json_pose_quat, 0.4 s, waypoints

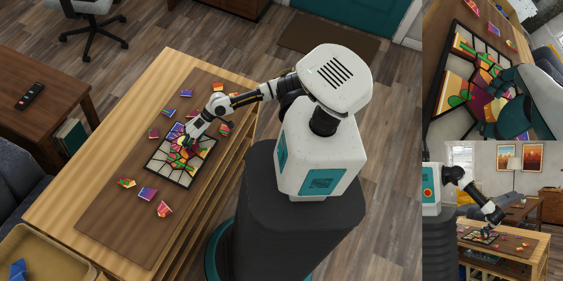R 324 -353 43, 23 1 -97, 73 66 18, 43, tips 15 15 124, 24 73 126, 6 74 125, -10 43 56, -22 42 51. Base. Camera 299 522 1428, -3 -54 -84, -100 4 2
{"arm": {"position": [0.324, -0.353, 0.043], "rotation": [0.103, 0.407, 0.906, 0.053], "gripper": 0.043, "thumb": [0.015, 0.015, 0.124], "index": [0.024, 0.073, 0.126], "middle": [0.006, 0.074, 0.125], "ring": [-0.010, 0.043, 0.056], "little": [-0.022, 0.042, 0.051]}, "base": [0.000, 0.000, 0.000]}

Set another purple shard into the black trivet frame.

{"arm": {"position": [0.324, -0.356, 0.060], "rotation": [0.103, 0.406, 0.907, 0.052], "gripper": 0.075, "thumb": [0.015, 0.001, 0.124], "index": [0.024, 0.092, 0.126], "middle": [0.006, 0.092, 0.125], "ring": [-0.010, 0.041, 0.062], "little": [-0.022, 0.041, 0.055]}}
